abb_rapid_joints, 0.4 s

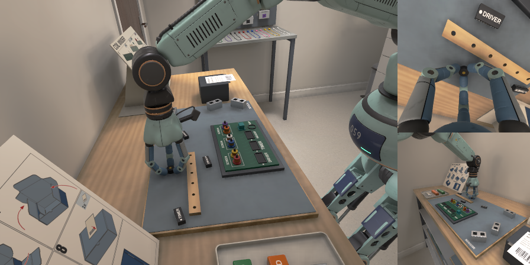R joints -9 56 56 -1 61 -81, 641 106 29, 0 0 -100, -1 100 0, 18, tips 0 -17 146, 15 8 146, -15 8 146. Torso joints 290. Base. Camera 567 591 417, -1 -85 -52, -99 7 -9
MoveAbsJ [-9.1,55.8,56.4,-1.1,60.9,-80.7], vmax, fine, tool0;
g_MoveTo 17.8;
Set_thumb [0.0,-16.8,146.2];
Set_index [14.6,8.2,146.4];
Set_middle [-14.9,8.3,146.3];
Set_torso [289.5];
Set_base [0.0,0.0,0.0];

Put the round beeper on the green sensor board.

MoveAbsJ [-9.1,55.4,56.6,-1.1,61.1,-80.8], vmax, fine, tool0;
g_MoveTo 0.4;
Set_thumb [0.0,-6.5,141.4];
Set_index [0.4,0.1,138.6];
Set_middle [-0.5,1.0,138.7];
Set_base [-0.1,0.0,0.0];
